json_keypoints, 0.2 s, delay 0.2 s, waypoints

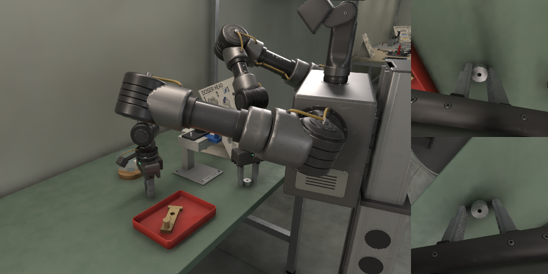R 281 -28 17, 0 0 -100, 68 73 0, 44. L 553 167 16, 0 1 -100, 75 -66 0, 25. Camera 40 915 570, 36 -85 -38, -92 -39 0
{"right": {"points": [281.5, -28.0, 137.0, 259.3, -51.8, 17.1, 302.7, -4.8, 16.9]}, "left": {"points": [552.8, 166.1, 135.5, 569.5, 151.8, 15.4, 535.8, 181.6, 15.6]}}

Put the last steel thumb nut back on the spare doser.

{"right": {"points": [281.3, -28.0, 137.4, 268.7, -41.0, 17.4, 293.5, -14.9, 17.4]}, "left": {"points": [552.7, 165.9, 136.0, 566.0, 154.7, 16.0, 539.3, 178.5, 16.1]}}
